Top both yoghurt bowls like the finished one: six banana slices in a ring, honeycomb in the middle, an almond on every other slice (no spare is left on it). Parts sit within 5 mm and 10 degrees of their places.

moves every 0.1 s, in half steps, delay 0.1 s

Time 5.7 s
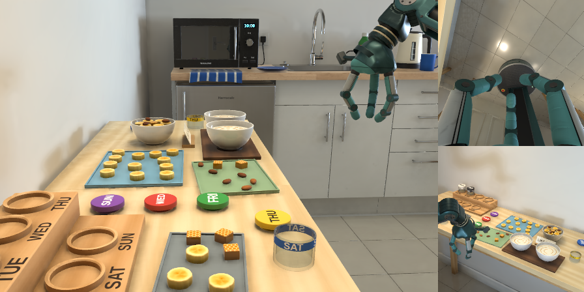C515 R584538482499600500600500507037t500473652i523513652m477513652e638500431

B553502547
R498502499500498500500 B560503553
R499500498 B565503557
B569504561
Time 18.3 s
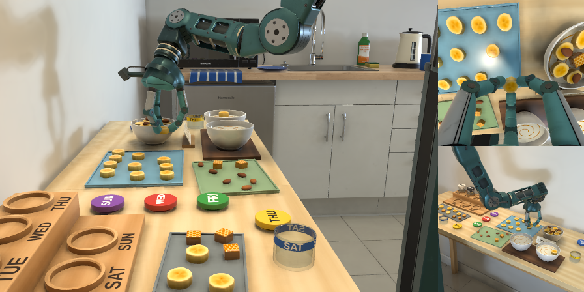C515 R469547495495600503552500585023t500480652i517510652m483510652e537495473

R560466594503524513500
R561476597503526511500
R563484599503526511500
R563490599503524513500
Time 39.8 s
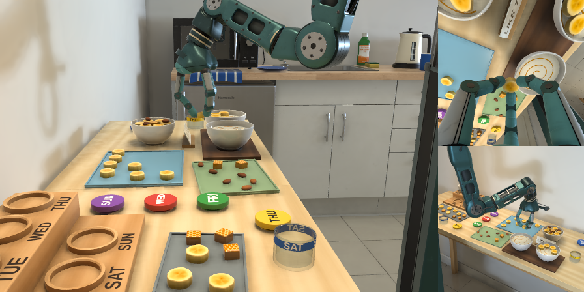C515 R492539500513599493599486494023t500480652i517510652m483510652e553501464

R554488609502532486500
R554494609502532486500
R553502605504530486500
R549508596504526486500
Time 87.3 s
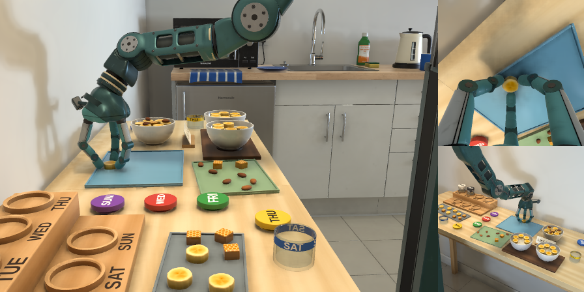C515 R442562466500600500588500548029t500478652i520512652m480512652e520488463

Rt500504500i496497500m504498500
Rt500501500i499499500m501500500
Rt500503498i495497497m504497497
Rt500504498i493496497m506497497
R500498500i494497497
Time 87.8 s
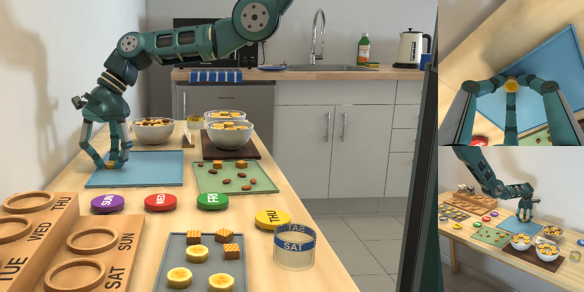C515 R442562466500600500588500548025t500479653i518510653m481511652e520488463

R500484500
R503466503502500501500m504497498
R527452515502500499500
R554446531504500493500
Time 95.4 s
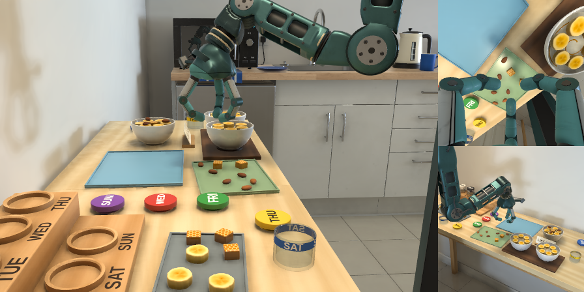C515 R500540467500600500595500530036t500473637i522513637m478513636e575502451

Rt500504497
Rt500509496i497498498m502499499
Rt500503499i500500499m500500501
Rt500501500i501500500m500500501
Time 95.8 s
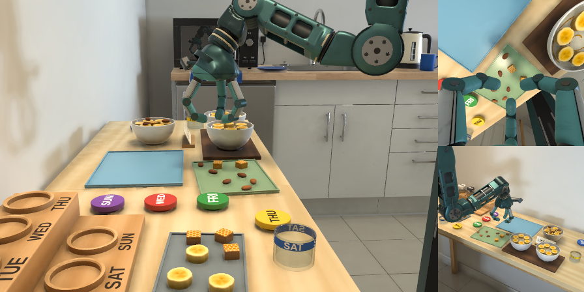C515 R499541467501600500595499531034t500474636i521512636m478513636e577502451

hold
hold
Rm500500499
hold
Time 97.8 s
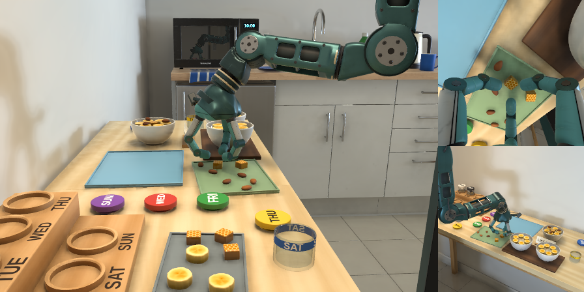C515 R501562466500600500598500518034t500474636i522513636m478513636e581502449

R500510500i498499500m501499500
R500504500t500504500i496498500m504498500
hold
Rt500504500i496498500
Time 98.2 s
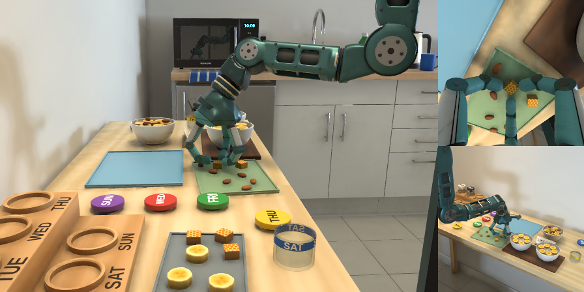C515 R501564466500600500598500518029t500477636i520511636m480511636e581502449

Rt500503500i496498500m504498500
Rt500503500i496498500m504498500
Rt500503500i496498500
Rt500500499i499499499m501500499
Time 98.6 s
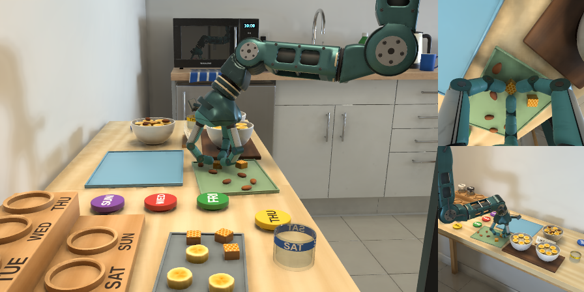C515 R501564466500600500598500518020t500481636i516509637m484509636e581502449

Rt500502498i496498497m503498498
Rm504498497
hold
R500490500
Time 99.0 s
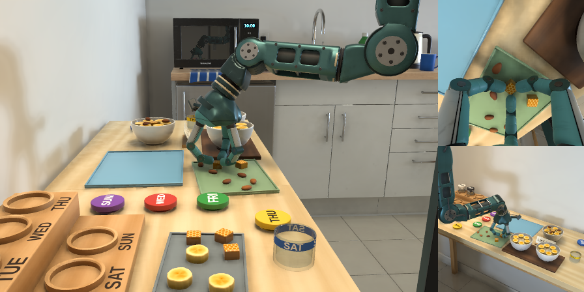C515 R501564466500600500598500518019t500481636i515509637m484509636e581502449

R501474502
R500446515
R500424531498498499500
R501410560498494499500
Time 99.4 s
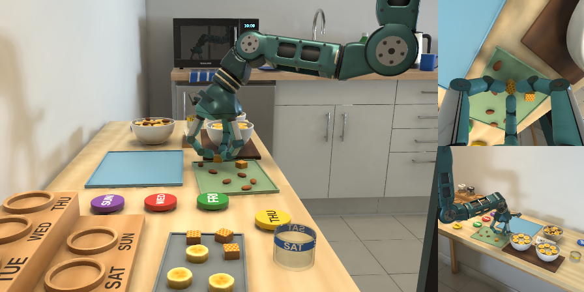C515 R501559467500600500598500518019t500481636i515509637m484509636e581502449

R506410586501492498500
R506426609501494498500
R507446624500494500500
R506466632500492500500
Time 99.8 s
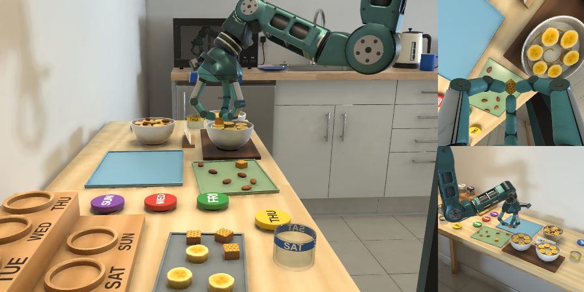C515 R502541484500600500597500522019t500481636i515509637m484509636e573502454

R508482634501492498500
R507496636501494498500
R507506636500494500500
R507516628502494501500
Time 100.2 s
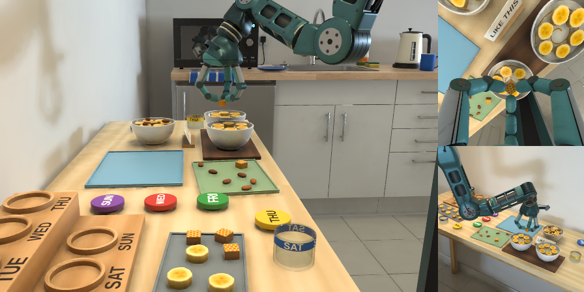C515 R504536512500600499596500527019t500481636i515509637m484509636e563498469

R509524616502494501500
R506530593502494501500
R505530567
R501520533
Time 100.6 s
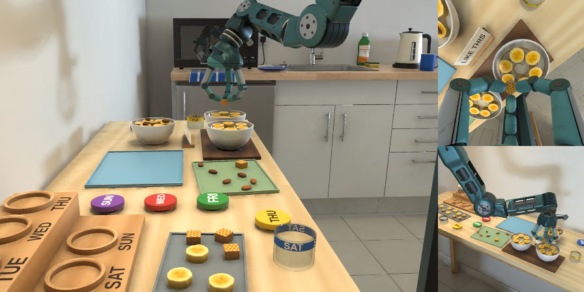C515 R506541536500600499595501532019t500481636i515509637m484509636e558490486

R501506511
hold
hold
hold
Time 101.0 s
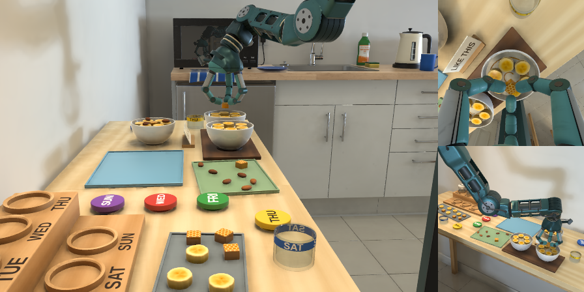C515 R506543541500600500595500532019t500481636i515509637m484509636e557488490

hold
R499518502500496500500
R499532502501494498500
R500534500
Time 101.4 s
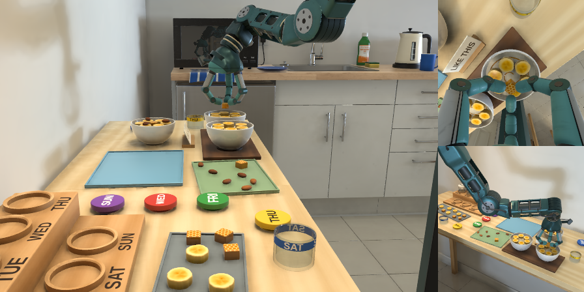C515 R506545541500600500594500533019t500481636i515509637m484509636e557488490

R500526500500498500500
R500518500
R500510500t500501499m502498498
Rt500501500i499499500m501499500
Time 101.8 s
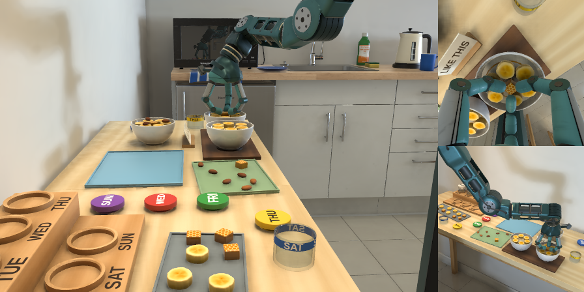C515 R506551541500600500594500535019t500481636i515509637m484509636e556487490

Rt500499500i501500500m499500500
Rt500499500i502501500m499501500
Rt500497500m498501500
Ri504502500m497502500
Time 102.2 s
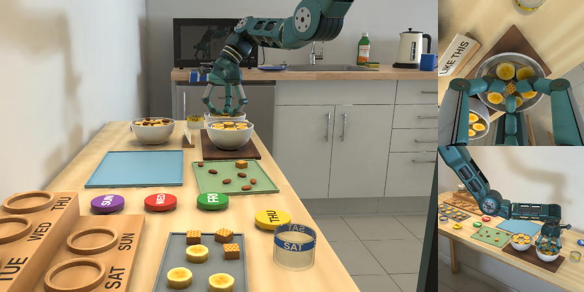C515 R506551541500600500594500535020t500481636i516509637m484509636e556487490

hold
hold
R500496500
R500482500
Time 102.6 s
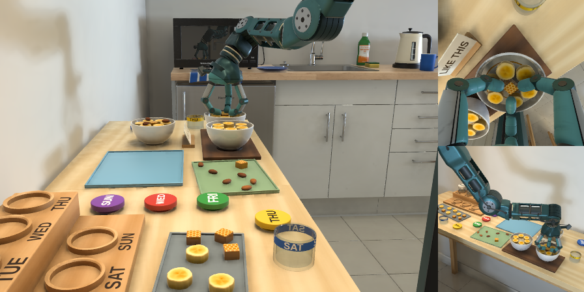C515 R506551541500600500594500535027t500478636i519511637m481511636e556487490

R501466496t500498500i502501500m498501500
R504460468t500496500i503502500m497502500
R507462436500498500500t500497500
R512470402500496500500i501501500
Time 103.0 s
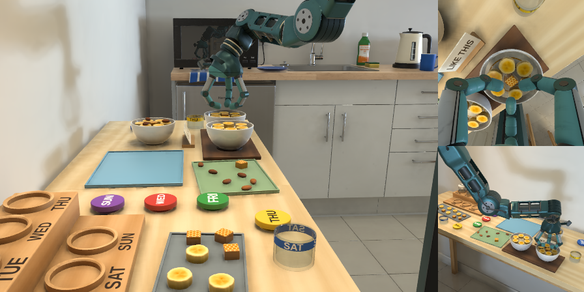C515 R506545539500600500594500535030t500476636i521512637m480512636e557489488

R512476383500496500500
R515484374498496499500
R515492374498496499500
R514502376498494499500
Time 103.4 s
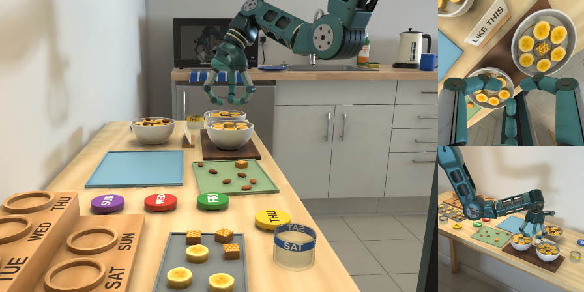C515 R508540516500600501593500537034t500475636i522513637m478513636e564498471

R514512376
R514522377498496499500
R513534379498496499500
R512546392500494500500
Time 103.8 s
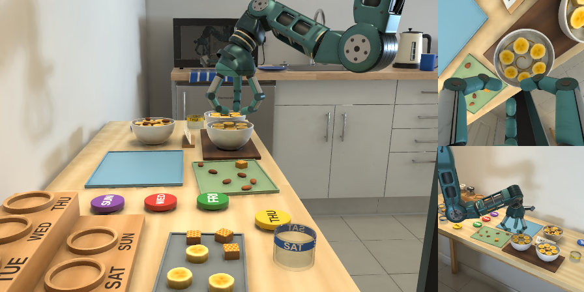C515 R511542490500600500591500540034t500475636i522513637m478513636e575502454

R512556408
R508558432
R505552456498498501500
R503532480
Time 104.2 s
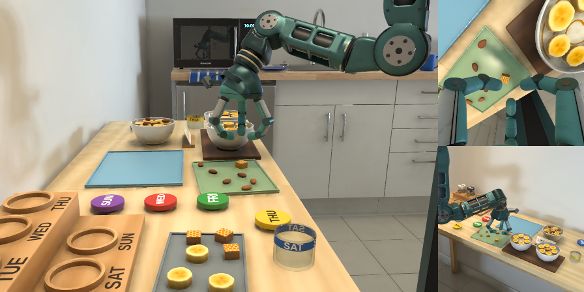C515 R514553470500600501590499543034t500475636i522513637m478513636e587502446

hold
R498500499
R498500499500500500500
hold
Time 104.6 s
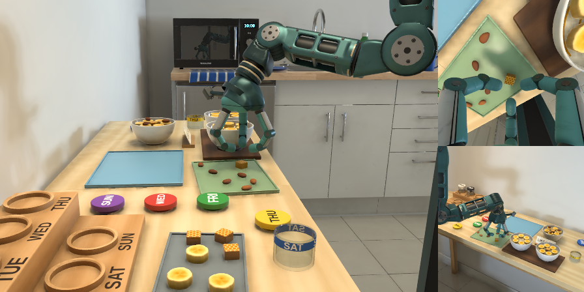C515 R514557468500600500590500544034t500475636i522513637m478513636e589502445

R500502500
R500514500
R500528500
R500534500
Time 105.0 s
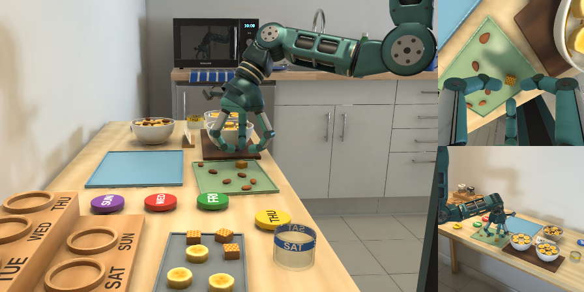C515 R514558468500600500590500544034t500475636i522513637m478513636e588502445

R500528500t500502500i498499500m502499500
R500518500t500503499i497498498m502499499
R500510500t500503500i498499500m501499500
Rt500504500i496498500m504498500
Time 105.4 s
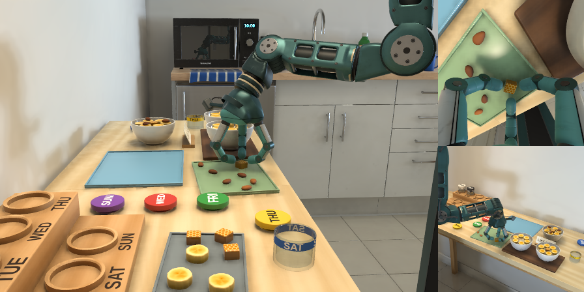C515 R514564468500600500590500544031t500476636i521512636m479512636e588502445

hold
Rt500503500i496498500m504498500
Rt500503500i496498500m504498500
Rt500503500i496498500m504498500
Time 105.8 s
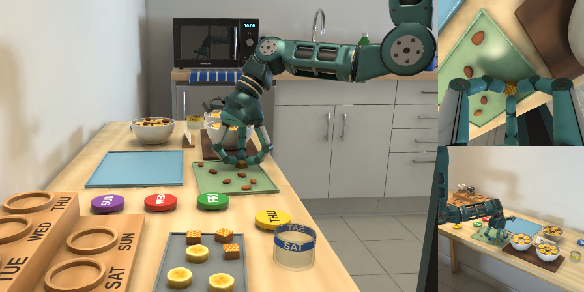C515 R514564468500600500590500544023t500480636i517510636m482510636e588502445

Rt500503500i496498500m504498500
Rt500500499i498499498m502499498
Rt500502498i496498497m504498497
hold
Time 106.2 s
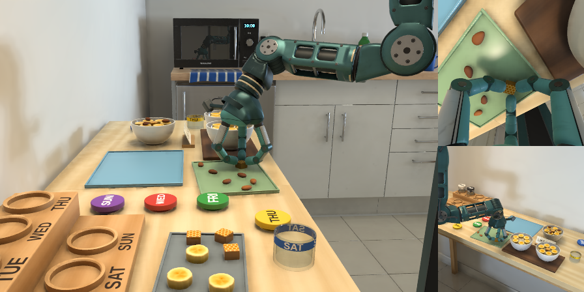C515 R514564468500600500590500544020t500481637i515509637m484509637e588502445

R500500500t500502499i497498498m503498498
R500490500t500501499i498499498m502499498
R499474502500502500500
R498452508500512500500
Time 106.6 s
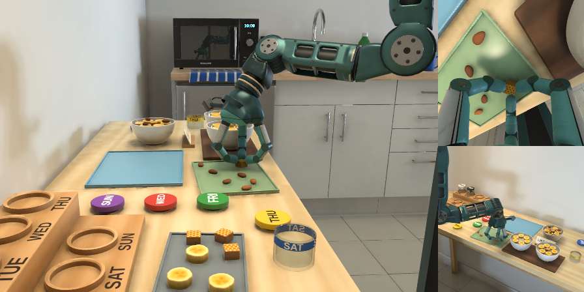C515 R514563468500600500590500544020t500481636i515509636m484509636e588502445

R497432518500524500500i498499499
R494418538500534500500
R490416560500540500500
R486434583501544498500i497498499m503498499
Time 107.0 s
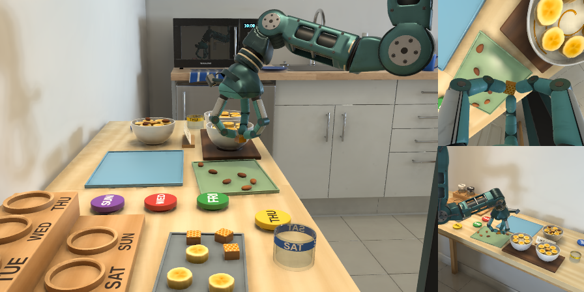C515 R513548473499600500596501526020t500481636i515509636m484509636e588502445

R484458599501544498500m503498498
R483484603501542498500t500502499i497498498
R485502597500538500500
R487512579500532500500
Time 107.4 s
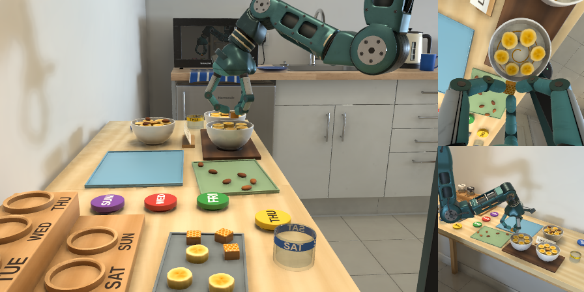C515 R510541493500600499600500495020t500481636i515509636m484509636e578502452

R492516560502524501500m503498498
R496512532502512501500m503498498
R499506510502504501500m503498498
Ri497498498m503498498
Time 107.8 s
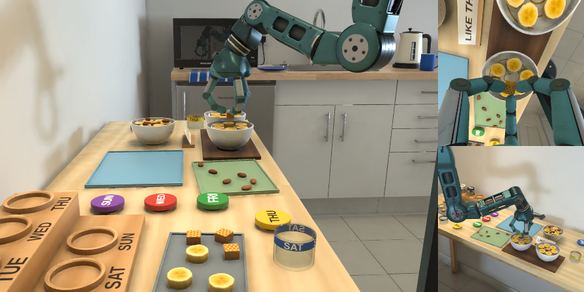C515 R508543504500600499598500481020t500481636i515509636m484509636e573502457

R501500498
hold
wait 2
R501498498
hold
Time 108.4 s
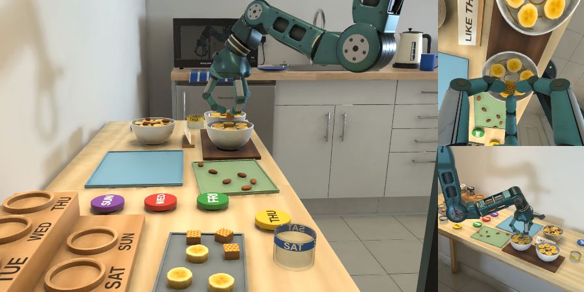C515 R508543504500600500598500481019t500481636i515509636m484509636e573502457

hold
hold
R500518500
R502534501
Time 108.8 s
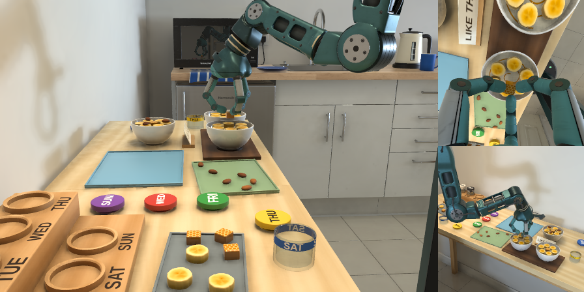C515 R508543504500600500598500481019t500481636i515509636m484509636e573502457

R502536501
R500526500
R500516500
R500510500i498498499m502498499
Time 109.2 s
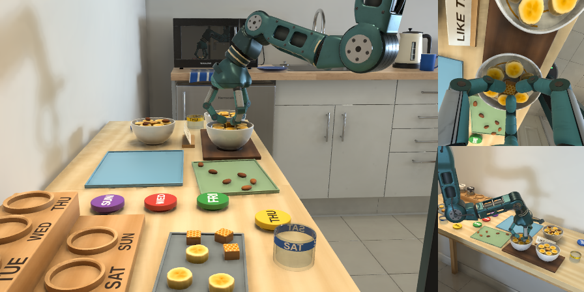C515 R509550504500600500598500481019t500481636i515509636m484509636e574502456

R500504500t500501500i499499500m501499500
Rt500499500i501500500m499500500
Rt500498500i501501500m499501500
Rt500497500i502501500m498501500
